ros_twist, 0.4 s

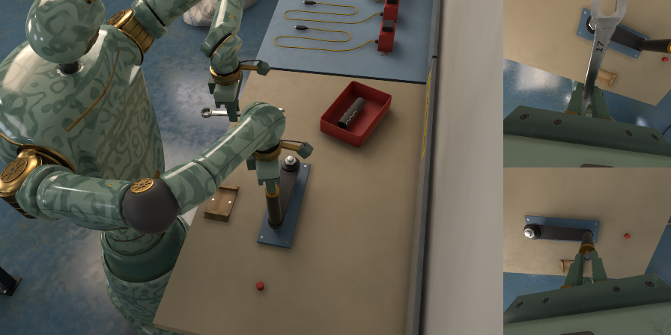R 485 -27 1041, 0 1 -100, 29 -96 -1, 16. L 356 134 1089, 0 0 -100, 10 -99 0, 17. Base. Camera 705 -656 1955, -24 57 -78, 96 25 -11

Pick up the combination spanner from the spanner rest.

right_twist: {linear: {x: -0.002, y: -0.001, z: -0.008}, angular: {x: 0.00, y: 0.00, z: -0.25}}
right_gripper: {position: 0.000}
left_twist: {linear: {x: 0.000, y: 0.000, z: 0.000}, angular: {x: 0.00, y: 0.00, z: 0.00}}
left_gripper: {position: 0.000}
cmd_vel: {linear: {x: 0.000, y: 0.000}, angular: {z: 0.000}}
